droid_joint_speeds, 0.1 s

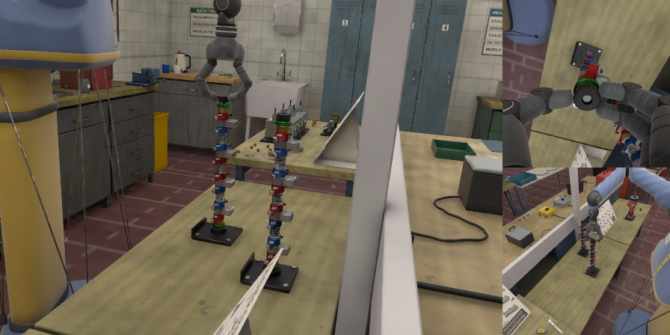R joints 102 56 -110 128 -79 -1 162, 587 -309 426, 0 0 -100, 100 -3 0, 30, tips 0 -28 159, 15 25 160, -15 24 159. Torso joints 909. Base. Camera 650 -1614 602, 2 96 -28, 100 -1 6

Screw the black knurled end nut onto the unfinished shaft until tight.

[0.22, -0.02, -0.22, 0.02, 0.11, 0.08, -1.73, 0.81, 0.000, 0.000, 0.000, 0.000, 0.000, 0.000, 0.000, 0.009, 0.006, -0.026, 0.000, 0.000, 0.00]
